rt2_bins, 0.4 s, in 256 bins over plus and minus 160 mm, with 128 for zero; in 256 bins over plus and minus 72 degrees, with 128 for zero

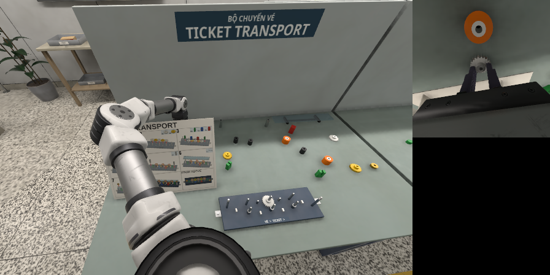R 815 34 844, -21 -1 -98, 1 -100 1, 24. Base. Camera 250 -10 1469, 69 -9 -72, -12 -99 0

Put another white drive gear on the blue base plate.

0 128 128 133 128 128 128 255 128 128 128
